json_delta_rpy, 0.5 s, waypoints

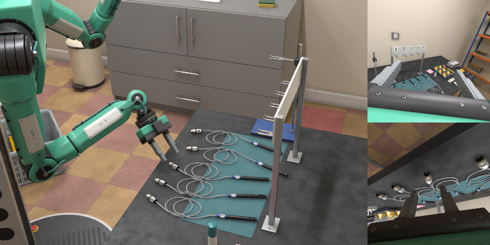R 486 -197 50, 38 -59 -72, 85 52 2, 45. L 521 133 529, 25 -97 -7, -97 -25 2, 110. Camera 272 -1490 1052, 17 81 -56, 97 -23 -4

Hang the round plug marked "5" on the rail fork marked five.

{"right": {"position": {"x": 11.3, "y": -15.0, "z": -32.8}, "rotation": {"roll": 0.1, "pitch": -0.1, "yaw": 0.2}}, "left": {"position": {"x": -0.3, "y": 0.1, "z": 0.1}, "rotation": {"roll": 0.0, "pitch": -0.1, "yaw": 0.0}}}
